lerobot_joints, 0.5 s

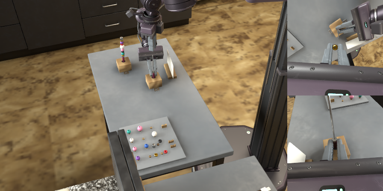R joints 40 15 -65 30 -61 33 -14, 457 -31 58, -9 86 -50, 99 10 0, 9. L joints 81 9 -103 81 -74 -7 140, 455 -10 214, 0 0 -100, -38 -93 0, 12. Torso joints 930. Base. Camera 450 1227 1067, 3 -74 -67, -100 0 -5
{"right_j1.pos": 40.0, "right_j2.pos": 15.0, "right_j3.pos": -65.3, "right_j4.pos": 29.5, "right_j5.pos": -60.8, "right_j6.pos": 32.6, "right_j7.pos": -13.7, "right_grip.pos": 8, "left_j1.pos": 80.8, "left_j2.pos": 8.7, "left_j3.pos": -103.1, "left_j4.pos": 81.2, "left_j5.pos": -74.3, "left_j6.pos": -7.3, "left_j7.pos": 140.4, "left_grip.pos": 11, "t1.pos": 930.1, "forward.pos": 0.0, "left.pos": 0.0, "turn_left.pos": 0.0}

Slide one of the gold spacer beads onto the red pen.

{"right_j1.pos": 39.9, "right_j2.pos": 15.1, "right_j3.pos": -65.2, "right_j4.pos": 29.6, "right_j5.pos": -60.9, "right_j6.pos": 32.5, "right_j7.pos": -13.7, "right_grip.pos": 0, "left_j1.pos": 82.0, "left_j2.pos": 5.7, "left_j3.pos": -104.6, "left_j4.pos": 79.2, "left_j5.pos": -73.3, "left_j6.pos": -5.3, "left_j7.pos": 139.9, "left_grip.pos": 0, "t1.pos": 930.0, "forward.pos": -0.2, "left.pos": 0.0, "turn_left.pos": 0.0}
